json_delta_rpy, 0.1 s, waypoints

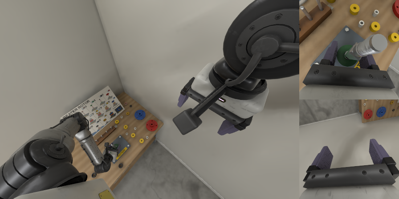R 379 27 742, 0 0 -100, 0 100 0, 94. L 136 343 74, 68 40 -62, 51 -86 0, 55. Base. Camera 213 47 960, 41 37 -83, 67 -74 0

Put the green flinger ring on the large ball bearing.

{"right": {"position": {"x": 0.0, "y": 0.1, "z": 0.1}}, "left": {"position": {"x": 0.1, "y": -0.3, "z": 0.4}, "rotation": {"roll": 0.1, "pitch": 0.0, "yaw": 0.0}, "grip": 0.71}, "base": {"forward": -0.1, "left": 0.0, "turn_left": 0.0}}
